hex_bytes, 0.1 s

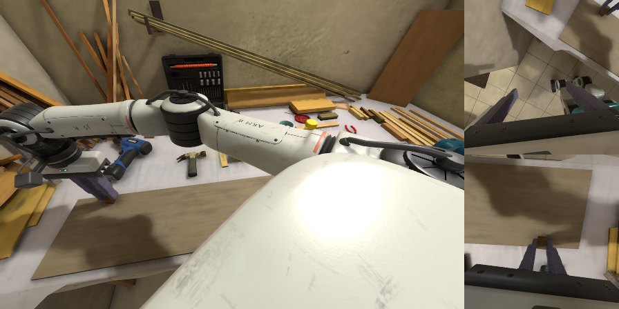R -381 424 243, 0 100 0, -100 0 -6, 24. L -415 237 -145, 0 100 1, 68 0 73, 128. Base. Camera 462, 0 71 70, 100 0 0

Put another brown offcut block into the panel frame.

80C7B47528007FF81EFFF800800800800800800000800800800
